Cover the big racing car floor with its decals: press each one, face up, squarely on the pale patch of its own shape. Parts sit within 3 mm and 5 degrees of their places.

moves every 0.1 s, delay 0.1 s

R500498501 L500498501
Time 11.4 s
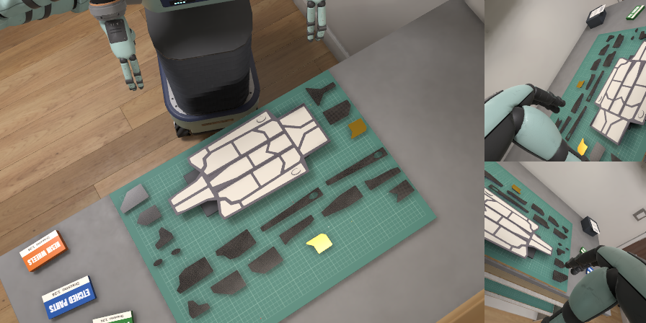C575 R448688360500600500519500402080t513490603i518589604m503590605e372665375 L534666374500600500481500598081t513510603i518411604m503410605e588660424

R499494502e498493505 L499494503e499494505
R499487504499500500500e496480515 L499487504499500500500e498483514
R499481505e495473518 L499481505e498476517
R499483503e497476513 L499483504e499478512
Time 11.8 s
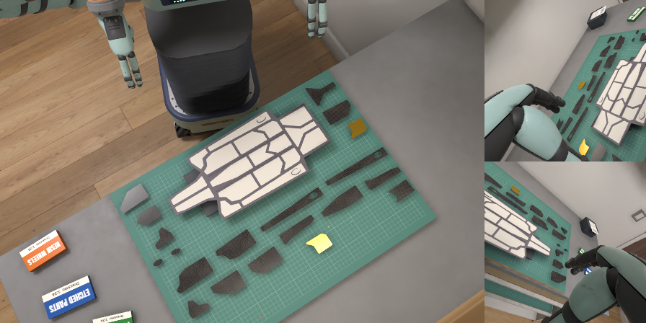C575 R447683360500600499519499402080t513490603i518589604m503590605e370658380 L534662375500600499481501598081t513510603i518411604m503410605e587654430

R500493499e499486506 L500493499e499487505
R501501496501500500500e500497500 L501501495501500500500
hold
hold
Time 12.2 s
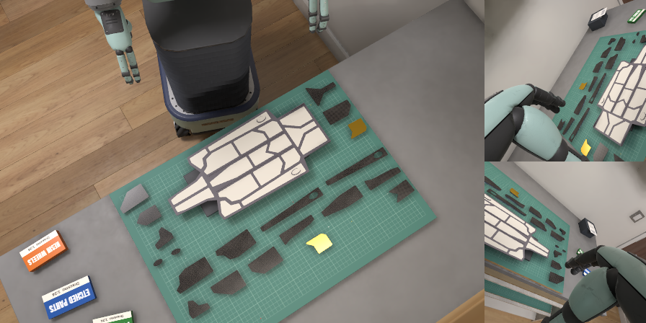C575 R448682360500600500519500402080t513490603i518589604m503590605e370654382 L534661374500600500481500598081t513510603i518411604m503410605e587650431

hold
hold
B502497504
B506488515
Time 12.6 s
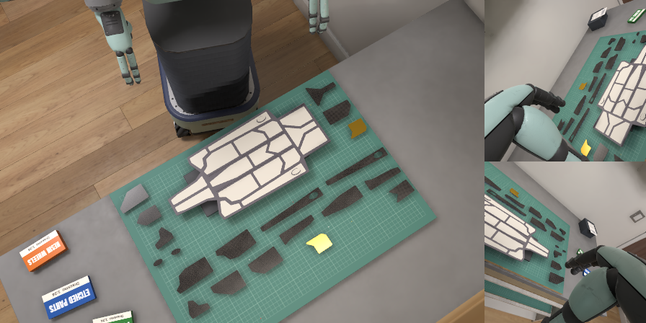C575 R448682360500600500520500402080t513490603i518589604m503590605e370654382 L534660375500600500480500598081t513510603i518411604m503410605e586650431

B513477530
B520467544
B526459555
B530453563
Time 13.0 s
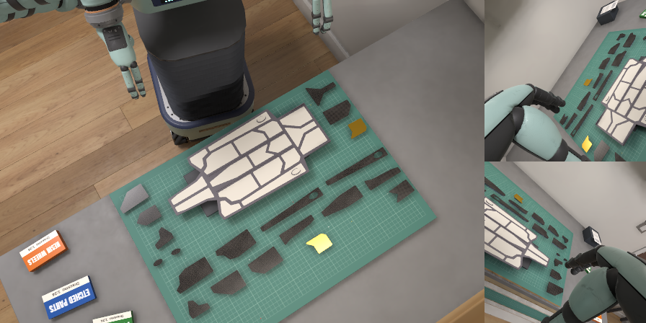C575 R450682347500600500532500405080t513490603i518589604m503590605e370654359 L534660373500600500468500595081t513510603i518411604m503410605e579650435

B533449569
B534448571
B533449569
B530453564
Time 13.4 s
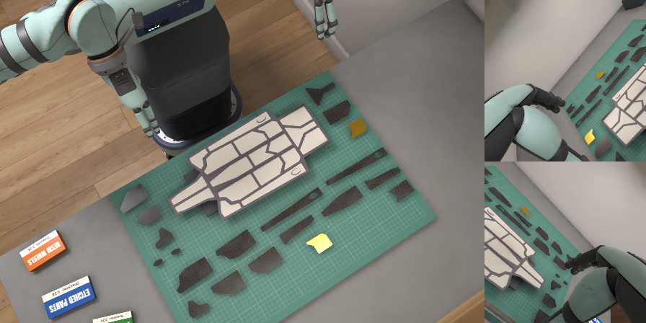C575 R458682327500600500551500414080t513490603i518589604m503590605e377654322 L534660369500600500449500586081t513510603i518411604m503410605e565651441

B526458556
B520466545
B514476532
B508488517
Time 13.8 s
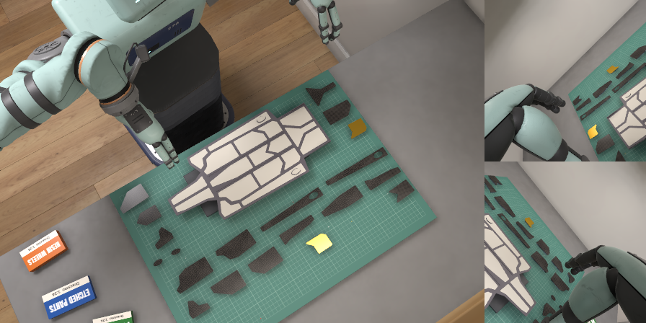C575 R465682314500600500563500422080t513490603i518589604m503590605e386654299 L534660367500600500437500578081t513510603i518411604m503410605e555651443

hold
hold
hold
hold
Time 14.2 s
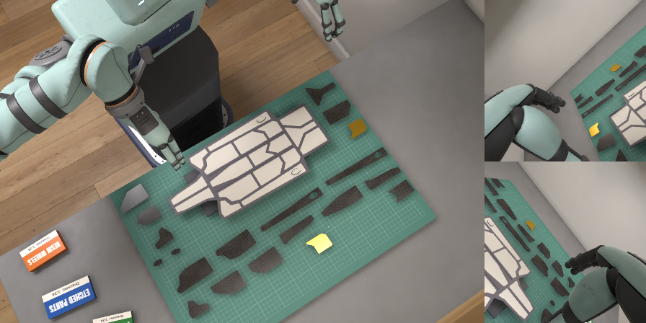C575 R466682315500600500563500423080t513490603i518589604m503590605e387654298 L535660369500600500437500577081t513510603i518411604m503410605e554650443

hold
hold
hold
hold
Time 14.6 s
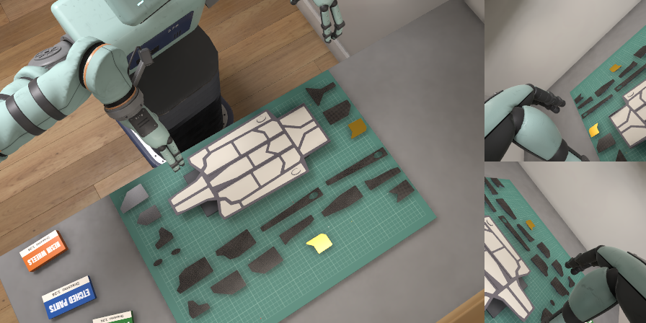C575 R466682314500600500563500423080t513490603i518589604m503590605e387654297 L535660368500600500437500577081t513510603i518411604m503410605e554650443

hold
hold
hold
R501499499499499499500
R503498497497498499500
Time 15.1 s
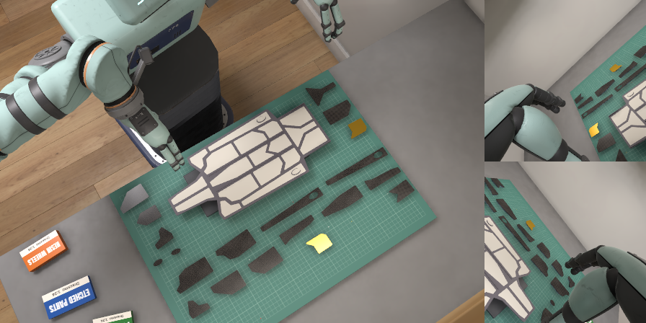C575 R466682314500600500564500423080t513490603i518589604m503590605e387654297 L535660368500600500437500577081t513510603i518411604m503410605e554650443

R505497494496497498500e501501499
R508497490494496497500e500502499
R510496487491494496500e500502499
R513496485489493496500e500503498
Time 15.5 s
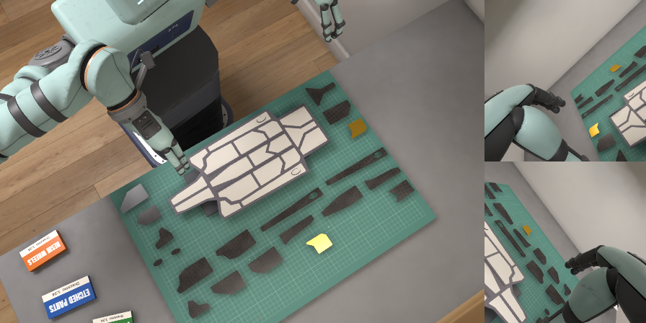C575 R469681310503600492568492427080t513490603i518589604m503590605e386655297 L535660368500600500437500577081t513510603i518411604m503410605e554650443

R515494482487492496500e500503498
R516493479484490496500e500505497
R517490477480488496500e499505497
R517488476476487496500e498505497
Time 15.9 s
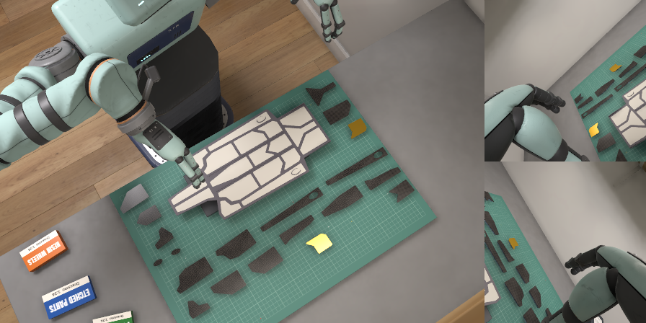C575 R477679301511595472576474441080t513490603i518589604m503590605e386656296 L535660368500600500437500577081t513510603i518411604m503410605e554651443

R518487476473486497500e498505497
R518485476469484499500e499506497
R518483477464483501500e498506497
R517481480460483503500e498506497
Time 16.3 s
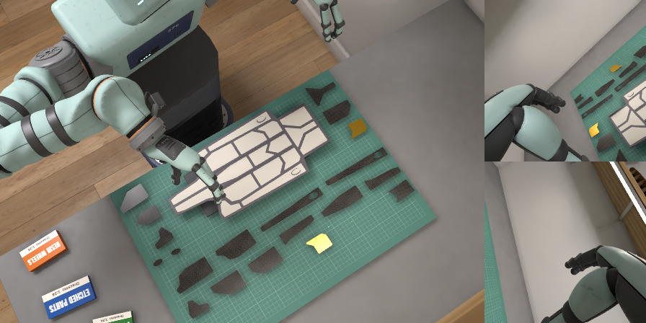C575 R486673289524575439585453476080t513490603i518589604m503590605e385658295 L535660368500600500437500577081t513510603i518411604m503410605e554650443

R516480485457483505500e499507497
R517480493454482507500e499506497
R518479503450481507500e500505497
R518479515448480507500e501504497
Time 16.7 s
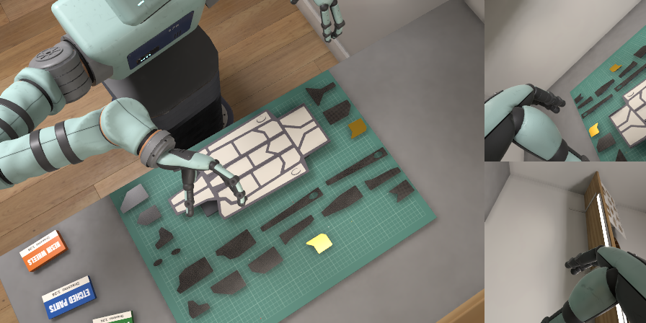C575 R494663282540526412588463529080t513490603i518589604m503590605e384660295 L535660368500600500437500577081t513510603i518411604m503410605e554650443

R518482527446479508500e502504497
R517489535443479509500e503502498
R514499540442479509500e503502498
R510510541441480510500
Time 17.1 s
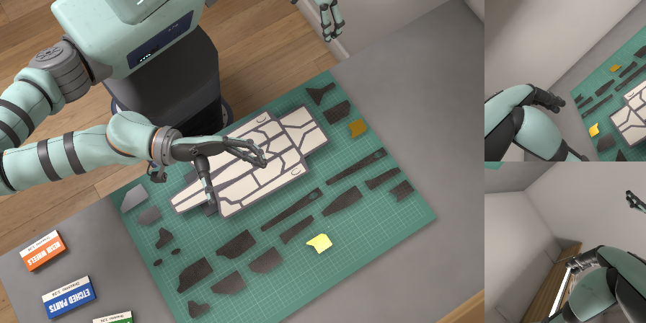C575 R503655295567465434574517565080t513490603i518589604m503590605e385660294 L535660368500600500437500577081t513510603i518411604m503410605e554650443

R506521540439481511500
R502531536439481512500
R498540529440482512500
R495546520441483512500
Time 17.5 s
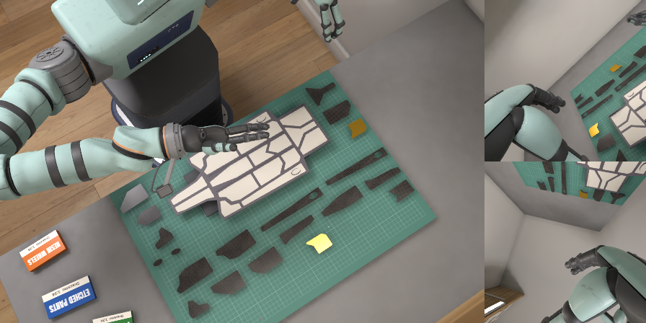C575 R506666313585447501549579537080t513490603i518589604m503590605e385662293 L535660368500600500437500577081t513510603i518411604m503410605e554650443

R492550511442484513500e504502498
R490551501444485514500e504503497
R488550491447486514500e504503497
R486546484450486514500e504502498
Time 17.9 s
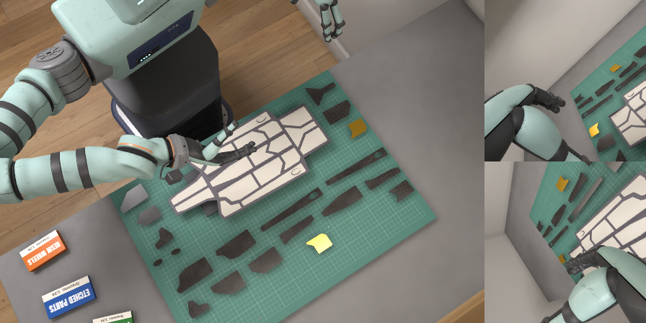C575 R502690317584490553531590469080t513490603i518589604m503590605e386662293 L535660368500600500437500577081t513510603i518411604m503410605e554650443

R485541478453488514500e504501499
R485534473457490514500e504501499
R486527471460492513500e503501498
R486521470464493513500e504501498
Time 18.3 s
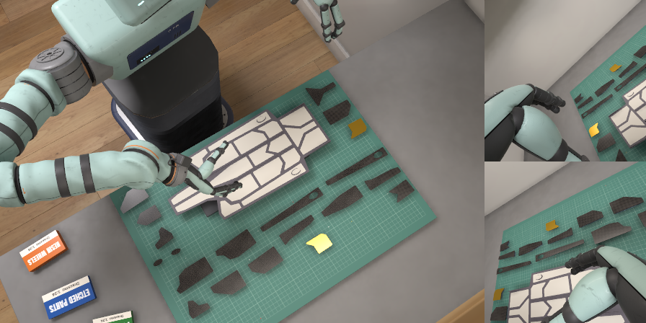C575 R495710307571545555525556421080t513490603i518589604m503590605e386663292 L535660368500600500437500577081t513510603i518411604m503410605e554651443

R487515471468494512500e504499499
R488511473472495511500e504500499
R490506476476497509500e504500499
R492504480481498508500e504499499
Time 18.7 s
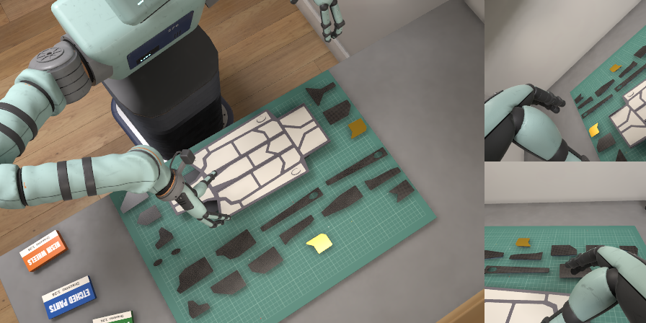C575 R490718293556577532527520406080t513490603i518589604m503590605e386663292 L535660368500600500437500577081t513510603i518411604m503410605e554650443

R493501485485498506500e504501499
R495500489488499504500
R496499493492499503500
R498498497
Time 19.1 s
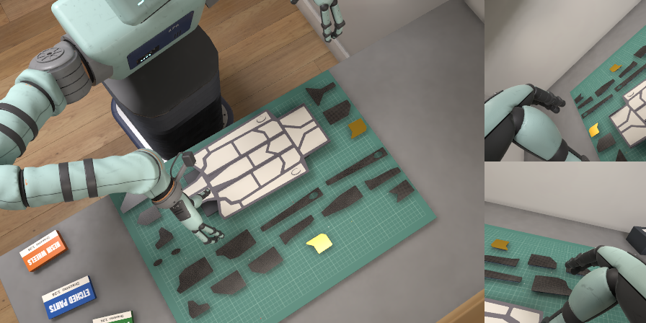C575 R487720286549586516528501404080t513490603i518589604m503590605e387663292 L535660368500600500437500577081t513510603i518411604m503410605e554650443

hold
hold
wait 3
R499497502
hold
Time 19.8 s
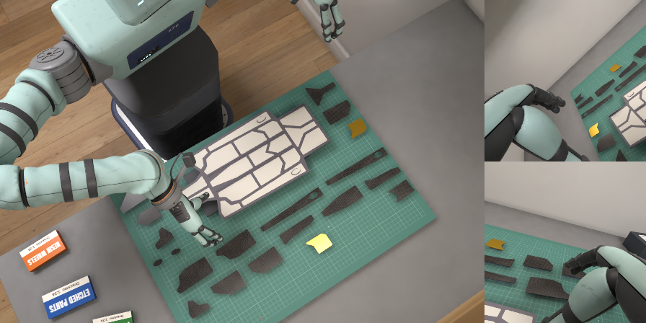C575 R487719285548587515529500404080t513490603i518589604m503590605e387663292 L535660368500600500437500577081t513510603i518411604m503410605e554650443

hold
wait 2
Li499500500m500510501
Li497500500m500537490
Li496500500m501549469
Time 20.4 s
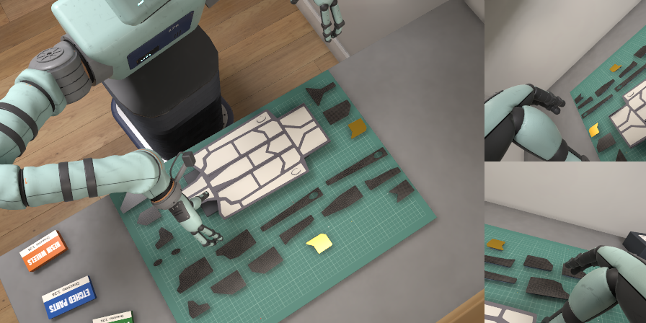C575 R487719285548587515529500404080t513490603i518589604m503590605e387663292 L535660368500600500437500577080t513510603i517411604m503426605e554650443

Li496500500m502537462
Lm501516471
Lm501504487
Lm500502494
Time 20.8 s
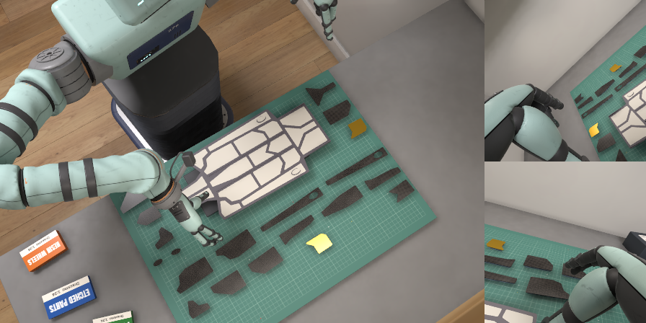C575 R487719285548587515529500404080t513490603i518589604m503590605e387663292 L535660368500600500437500577060t513511603i513412604m505463566e554650443

Lm500501496
hold
Ri499500500m500490501
Ri497500500m500463490
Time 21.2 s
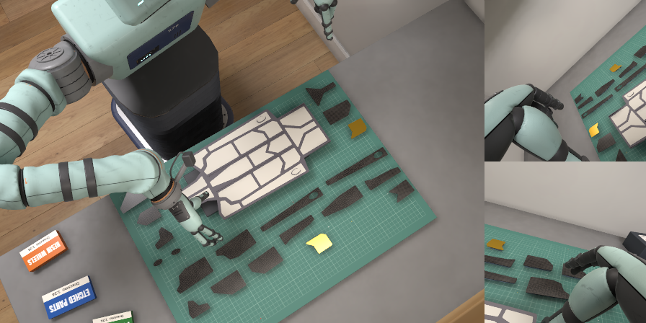C575 R487719285548587515529500404080t513490603i518589604m503587606e387663292 L535660368500600500437500577060t513511603i513412604m505464563e554650443

Ri496500500m501451469
Ri496500500m502463462
Rm501484471
hold
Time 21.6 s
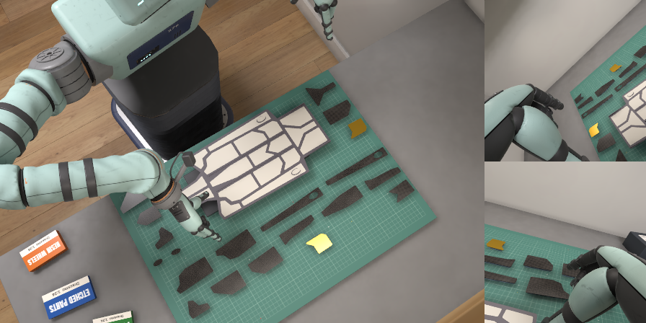C575 R487719285548587515529500404061t513490603i513588604m505538569e387663292 L535660368500600500437500577060t513511603i513412604m505464563e554650443

Rm500498494
Rm500499496
R497500500t500505501i500495501 L500503501t500495501i500505501
R493503499499498500500t500509500i500490496 L503513502498501502500t500491500i500510496
